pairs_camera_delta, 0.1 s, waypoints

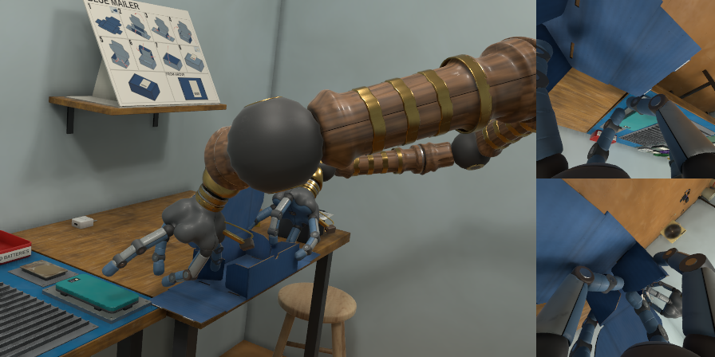R 13 166 1403, -47 70 -54, -23 -69 -69, 11, tips 0 -18 170, 74 2 180, 1 13 166, -88 0 182. L -207 190 1146, -52 80 31, 59 60 -54, 11, tips 0 15 179, 139 -2 162, 0 -15 179, -140 1 161. Base. Camera 1309, 11 -97 -21

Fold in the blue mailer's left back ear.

R: position x=-1 y=+3 z=+0 rotation rx=+0.0 ry=+0.5 rz=+0.0 grip=-4 thumb thumb_x=+2 thumb_y=+0 thumb_z=+0 index index_x=-31 index_y=-3 index_z=-4 middle middle_x=+2 middle_y=-3 middle_z=-1 ring ring_x=+23 ring_y=-2 ring_z=+1 | L: position x=+7 y=+2 z=+8 rotation rx=+0.8 ry=-4.4 rz=-1.6 grip=+1 thumb thumb_x=+0 thumb_y=+0 thumb_z=+0 index index_x=+2 index_y=-2 index_z=-1 middle middle_x=+0 middle_y=+0 middle_z=+0 ring ring_x=+0 ring_y=+1 ring_z=+0 | base forward=+0 left=-1 turn_left=+0.0
